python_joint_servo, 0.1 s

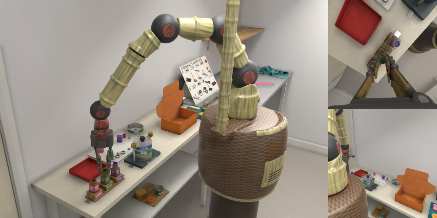R joints -63 31 46 69 0 34 -84, 315 549 107, 0 0 -100, -56 -83 0, 20. Torso joints 373. Base. Camera -751 1131 913, 69 -60 -40, -65 -76 1
arm.servo_j([-1.091, 0.547, 0.795, 1.199, 0.006, 0.593, -1.459])
arm.gripper.move(0.020)
torso.move(0.373)
base.move(0.000, 0.000, 0.000)

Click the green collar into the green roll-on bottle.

arm.servo_j([-1.091, 0.545, 0.798, 1.202, 0.010, 0.587, -1.461])
arm.gripper.move(0.035)
